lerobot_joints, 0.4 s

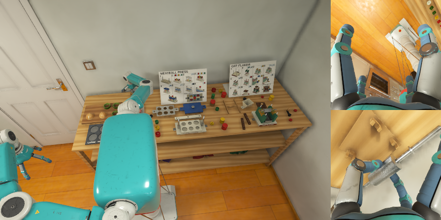R joints -36 64 32 61 65 -67 41, 58 -854 88, -2 -25 -97, 1 -97 25, 23, tips 0 -17 122, 98 0 107, 0 19 123, -95 0 108. L joints 109 17 -71 60 -75 99 -23, 467 -38 417, 1 0 -100, -1 -100 0, 126, tips 0 73 123, 73 0 123, 0 -73 123, -73 0 123. Torso joints 598. Base. Camera -159 391 1211, -4 -65 -76, -99 10 -4
{"right_j1.pos": -36.2, "right_j2.pos": 64.4, "right_j3.pos": 32.2, "right_j4.pos": 61.3, "right_j5.pos": 65.3, "right_j6.pos": -67.3, "right_j7.pos": 41.1, "right_grip.pos": 18, "right_thumb_x.pos": 0.0, "right_thumb_y.pos": -17.2, "right_thumb_z.pos": 122.2, "right_index_x.pos": 98.0, "right_index_y.pos": 0.0, "right_index_z.pos": 106.5, "right_middle_x.pos": 0.0, "right_middle_y.pos": 18.9, "right_middle_z.pos": 122.8, "right_ring_x.pos": -95.5, "right_ring_y.pos": 0.0, "right_ring_z.pos": 108.3, "left_j1.pos": 109.1, "left_j2.pos": 16.7, "left_j3.pos": -71.4, "left_j4.pos": 60.0, "left_j5.pos": -75.0, "left_j6.pos": 99.1, "left_j7.pos": -22.8, "left_grip.pos": 100, "left_thumb_x.pos": 0.0, "left_thumb_y.pos": 72.7, "left_thumb_z.pos": 123.1, "left_index_x.pos": 72.8, "left_index_y.pos": 0.0, "left_index_z.pos": 123.1, "left_middle_x.pos": 0.0, "left_middle_y.pos": -72.8, "left_middle_z.pos": 123.1, "left_ring_x.pos": -72.8, "left_ring_y.pos": 0.0, "left_ring_z.pos": 123.1, "t1.pos": 597.9, "forward.pos": 0.0, "left.pos": 0.0, "turn_left.pos": 0.0}

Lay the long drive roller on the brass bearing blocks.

{"right_j1.pos": -43.1, "right_j2.pos": 66.1, "right_j3.pos": 33.7, "right_j4.pos": 81.2, "right_j5.pos": 65.8, "right_j6.pos": -73.5, "right_j7.pos": 48.7, "right_grip.pos": 6, "right_thumb_x.pos": 0.0, "right_thumb_y.pos": 7.9, "right_thumb_z.pos": 106.2, "right_index_x.pos": 98.1, "right_index_y.pos": 0.0, "right_index_z.pos": 106.4, "right_middle_x.pos": 0.0, "right_middle_y.pos": -16.5, "right_middle_z.pos": 95.3, "right_ring_x.pos": -98.0, "right_ring_y.pos": 0.0, "right_ring_z.pos": 105.9, "left_j1.pos": 108.9, "left_j2.pos": 16.8, "left_j3.pos": -71.4, "left_j4.pos": 60.2, "left_j5.pos": -75.0, "left_j6.pos": 99.0, "left_j7.pos": -22.7, "left_grip.pos": 100, "left_thumb_x.pos": 0.0, "left_thumb_y.pos": 72.7, "left_thumb_z.pos": 123.1, "left_index_x.pos": 72.8, "left_index_y.pos": 0.0, "left_index_z.pos": 123.1, "left_middle_x.pos": 0.0, "left_middle_y.pos": -72.8, "left_middle_z.pos": 123.1, "left_ring_x.pos": -72.8, "left_ring_y.pos": 0.0, "left_ring_z.pos": 123.1, "t1.pos": 599.1, "forward.pos": 0.0, "left.pos": 0.0, "turn_left.pos": 0.0}
